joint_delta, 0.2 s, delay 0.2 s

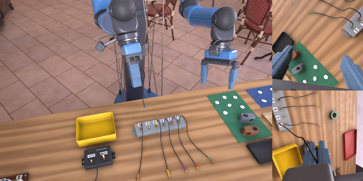R joints -1 1 122 -1 -91 -85, 529 -210 301, 53 0 -85, 84 -8 53, 8. L joints -14 9 102 0 -86 125, 566 99 233, 41 -10 -91, -85 -39 -35, 94. Torso joints 845. Camera 924 -349 688, -66 23 -71, 34 94 -1

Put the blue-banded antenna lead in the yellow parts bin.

R613433533497572398497
